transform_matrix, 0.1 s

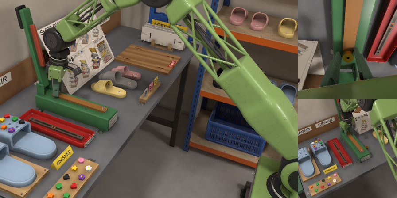R 986 -52 72, 8 3 -100, -36 93 0, 34. Camera 258 909 834, 28 -79 -54, -92 -39 10
matrix: -0.930 -0.357 0.081 0.986 -0.356 0.934 0.030 -0.052 -0.087 -0.001 -0.996 0.072; gripper: 0.034

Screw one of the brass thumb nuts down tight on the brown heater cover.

matrix: -0.764 -0.642 0.067 0.986 -0.640 0.767 0.055 -0.053 -0.087 -0.001 -0.996 0.072
